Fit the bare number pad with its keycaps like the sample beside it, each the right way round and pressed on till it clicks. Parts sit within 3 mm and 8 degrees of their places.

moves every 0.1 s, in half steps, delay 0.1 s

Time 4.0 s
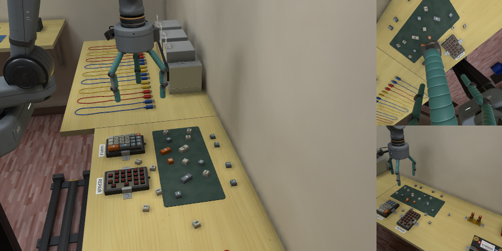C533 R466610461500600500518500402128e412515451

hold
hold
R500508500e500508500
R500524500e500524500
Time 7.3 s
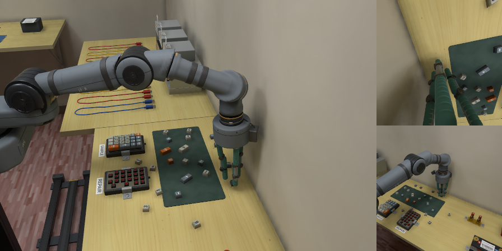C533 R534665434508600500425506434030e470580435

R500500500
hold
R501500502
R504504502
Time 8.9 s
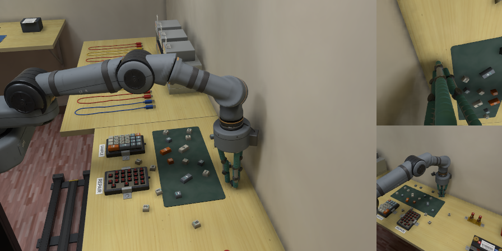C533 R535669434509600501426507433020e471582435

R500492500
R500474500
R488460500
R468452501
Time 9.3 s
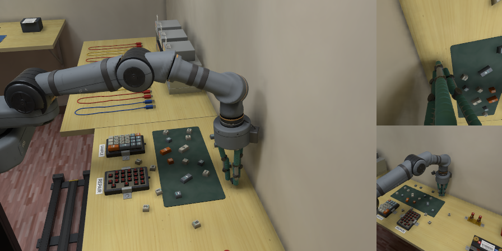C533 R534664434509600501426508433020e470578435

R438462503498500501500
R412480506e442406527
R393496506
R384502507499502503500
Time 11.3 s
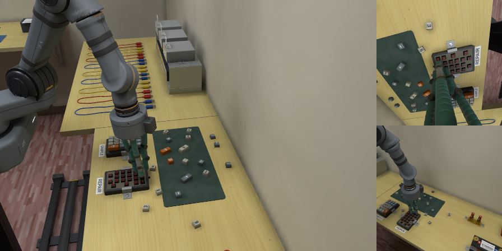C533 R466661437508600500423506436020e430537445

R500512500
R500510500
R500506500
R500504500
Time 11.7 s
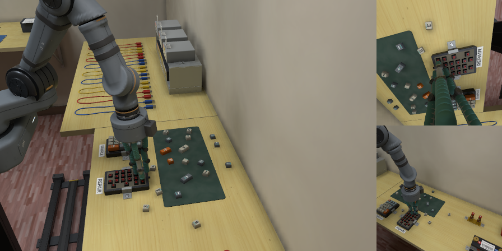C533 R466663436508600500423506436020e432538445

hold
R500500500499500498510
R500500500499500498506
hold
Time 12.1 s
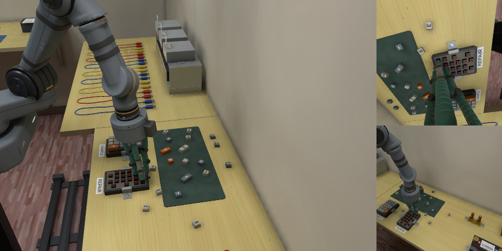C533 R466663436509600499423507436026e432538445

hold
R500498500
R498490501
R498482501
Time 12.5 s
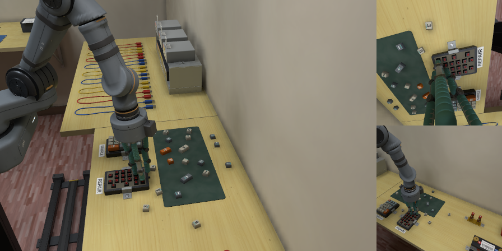C533 R466662437509600499423507436026e431537445

hold
R502496499
R502500499
hold
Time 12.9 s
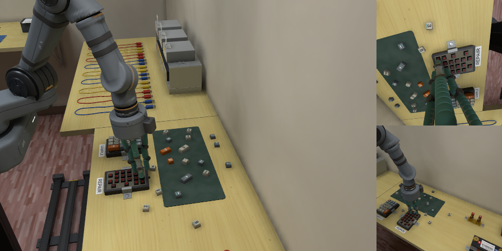C533 R466661436509600499423507436027e430536446

R500500500499500503480
R501500497502500511500
R502500496502500518500
R502502496
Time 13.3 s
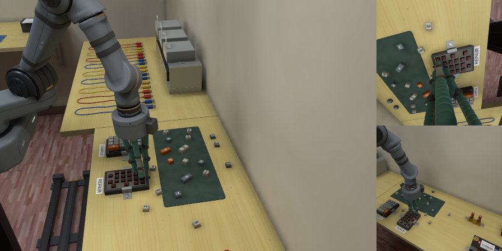C533 R466661436502600500423501436016e433538445

hold
R498506501500500500500
R500514500
R502518499
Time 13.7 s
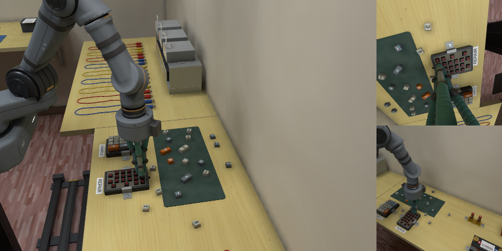C533 R466662436500600500423500436003e435539444

R500514500
R500516500
R500520500
R500520500501500502497
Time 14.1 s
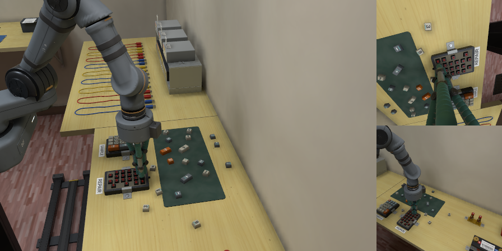C533 R466663436501600500423501436002e435539444

hold
hold
hold
hold
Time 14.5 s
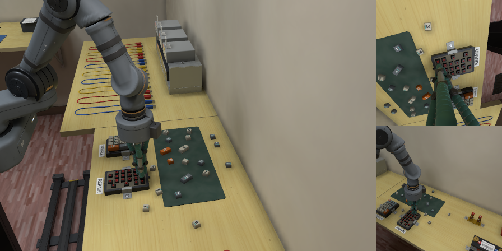C533 R466663436501600500423501436002e435539444

R500504500
R501488502498498501524
R515480505500484500500
R531480509501466497500
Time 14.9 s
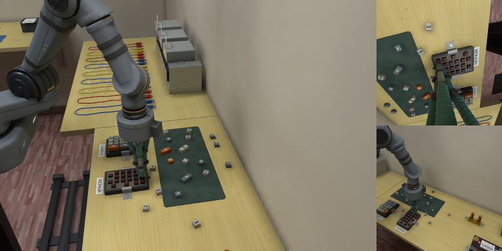C533 R467661436500600500426500432006e434538445

R556490514499440498500
R577498520499420498500
R583500523500412496500
R582500521500410496500
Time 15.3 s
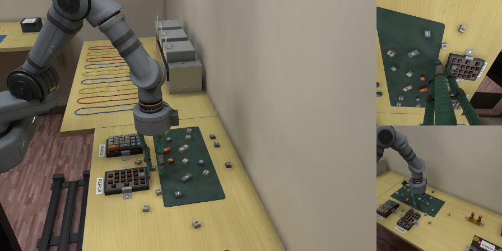C533 R482659441502600500473501404030e441542445

R582500521498408494500
R585500522498410494500
R585500522497410495500
R583500523497410495500
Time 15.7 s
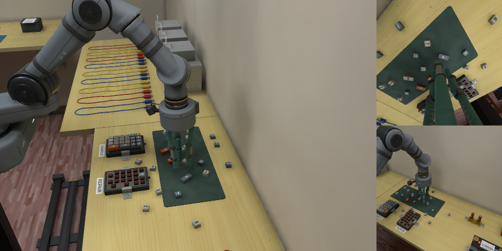C533 R500659446504600501541499409030e451548446

R583500523496410493500
R585502522496410493500
R584512520494410494500
R582520521494412494500
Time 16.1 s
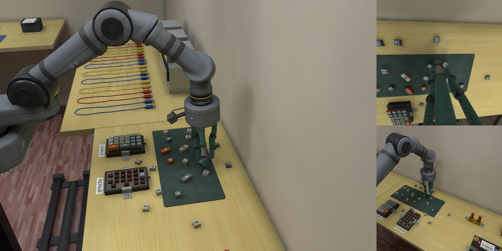C533 R519660451507600501590494456030e461559445

R576524519496420493500
R565522516496432493500
R545516512496454493500
R528510506497474495500
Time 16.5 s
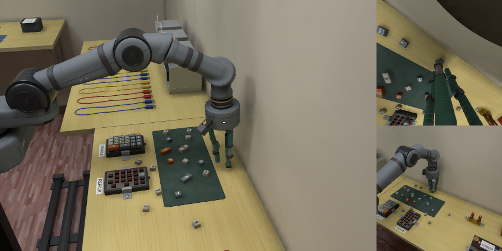C533 R532665454509600501599490505030e469574446

R513504501499488498500
hold
hold
hold
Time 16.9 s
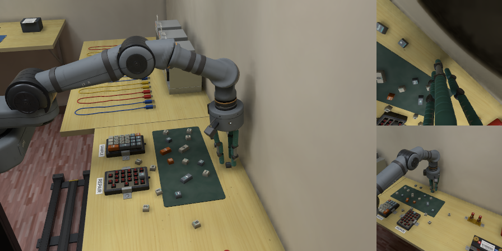C533 R533665455510599502599490510030e469577446

R501506502
R501512502502502499500
R501516502
R502514499
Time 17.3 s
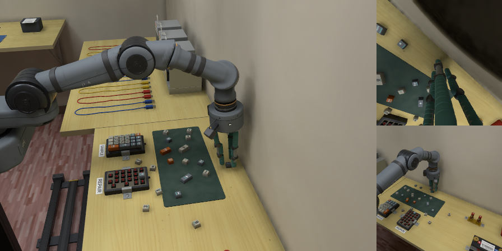C533 R534668455510599502599489509030e470578446

R500510500
R500504500500500500488
R500502500
hold
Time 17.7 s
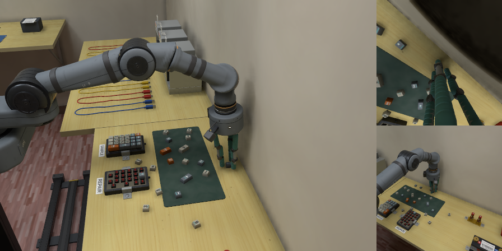C533 R534669455510599502599489509022e470578446

hold
hold
hold
R500496500500500500497
R500482500500500500497
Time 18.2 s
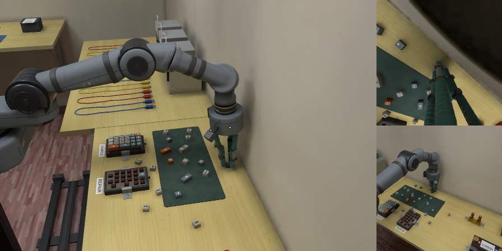C533 R534669455510599502599489509020e470578446

R497466499500502500497
R487456499501514502497
R473454495502532503500
R451468490505556504500
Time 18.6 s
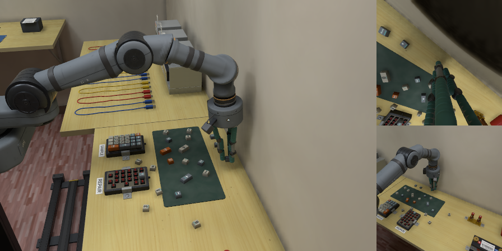C533 R531660454510600502599490497020e467571446

R435484487506576506500
R429494485505584508500
R428498487505584508500e467456511
R428502487504586510500
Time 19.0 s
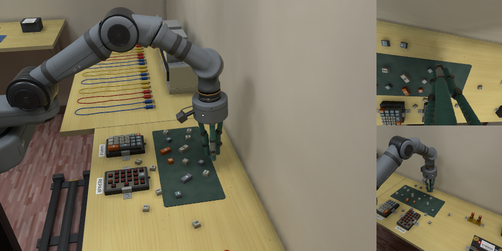C533 R516658451506600502580496441020e459557446

R426500488503586508500
R428500487500584507500
R428500484500584507500
R429502485500586507500
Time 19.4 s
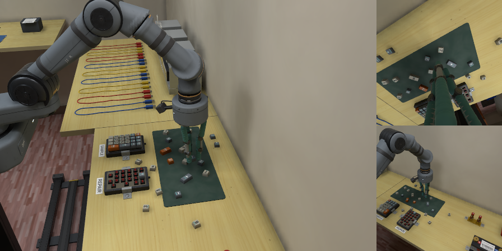C533 R500658448502600500528500404020e451549448

R428502487500586507500
R428500487498584508500
R429500485497584507500
R430500487495586508500
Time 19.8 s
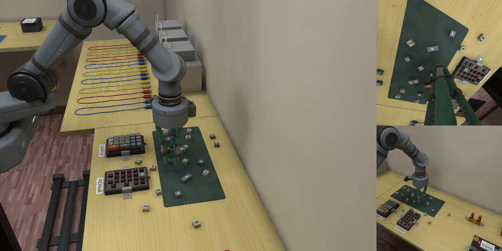C533 R485658445498600500464499407020e443544448

R429500488495586508500
R429500485494584506500
R429500485492582505500
R438504487492576505500
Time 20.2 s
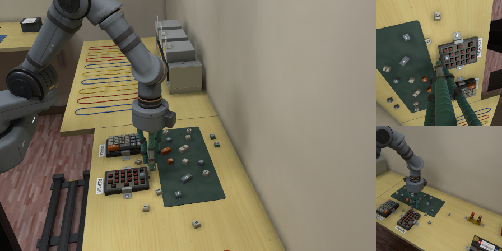C533 R469658442493600499415493447020e436540449

R449508490493564504500
R465510494495544503500
R479508497497524502500
R490504499499510503500
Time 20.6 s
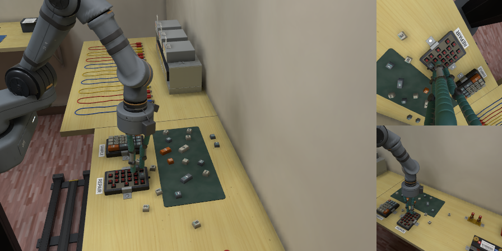C533 R461660440491600498402490481020e433539449

R497502499
hold
hold
hold
R502502499
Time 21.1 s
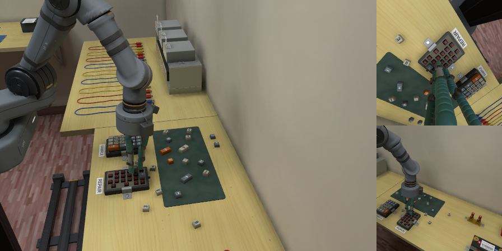C533 R460660440490599498402490482020e433539449

R502504499
R500508500
R500512500
R500512500
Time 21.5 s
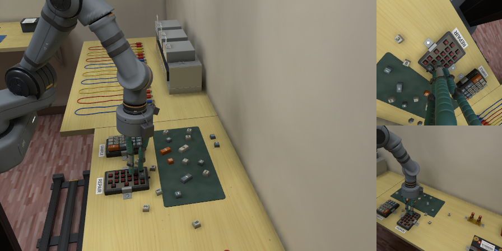C533 R460662440489599498402489482020e435540448

R502510499499500498500
R500506500
R500504500
hold
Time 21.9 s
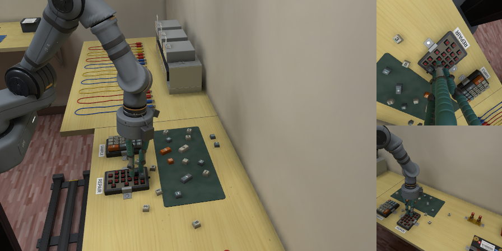C533 R460663440490599498402490482020e435541448

R500502500500500500505
hold
hold
hold
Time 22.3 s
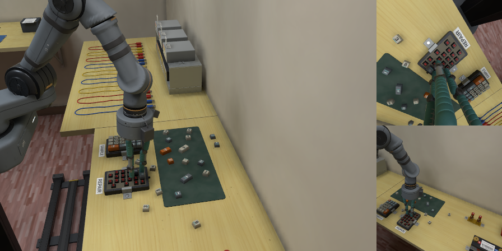C533 R460663440490599498402490482026e435541448

R500498500
R500488500
R500480500
R498486501
hold
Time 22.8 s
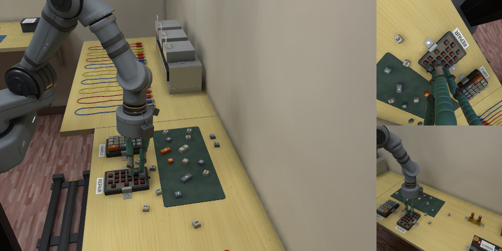C533 R460661440490600498402490482026e433539449

R500500500
hold
hold
hold
R500500500501500494481
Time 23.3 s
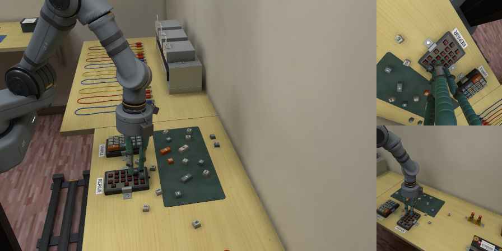C533 R460660440490599498402490482026e433539449

R500500500502500489500
R500500500503500486500
R501500502503500486500
R500500500
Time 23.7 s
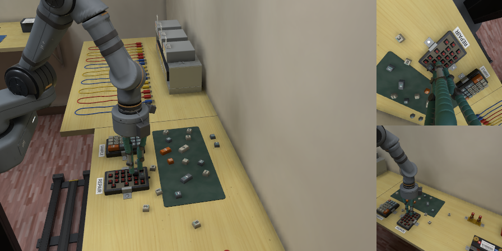C533 R460661440498600500402498482010e430537448

hold
R502508499
R500516500
R500516500
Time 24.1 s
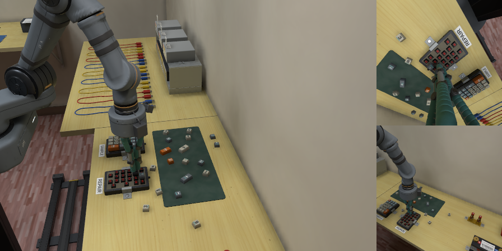C533 R460662440500600500402500482003e430538448

R500514500
R500516500
R500520500
R500520500501500502497
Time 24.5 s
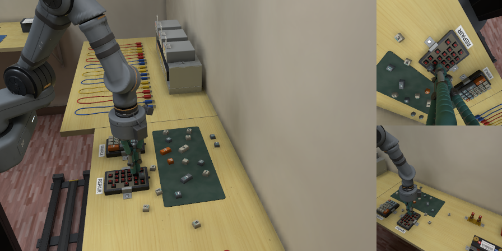C533 R460663440501600500402501482002e431538448

hold
hold
hold
hold
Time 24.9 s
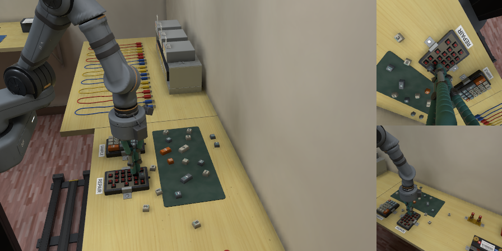C533 R460663440501600501402501482002e431539447

R500504500
R502488503498498501524
R516480514500492500500
R534480531501482497500
